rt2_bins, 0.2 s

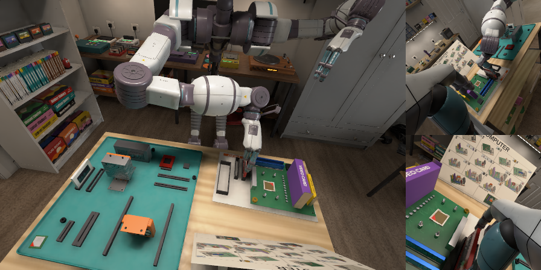R 581 113 97, 0 0 -100, 98 -20 0, 65, tips 22 -1 153, 21 114 155, 9 56 79. L 331 429 385, 0 0 -100, -77 64 0, 119, tips 21 12 152, 34 -127 155, 9 -129 155. Base. Camera 1100 -129 694, -74 6 -67, 3 100 7

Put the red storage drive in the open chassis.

0 128 128 124 128 128 128 149 128 128 128 128 128 128 128 128 128 128 128 128 128 128 128 0 128 128 128 128 128 128 128 128 128 128 128 128
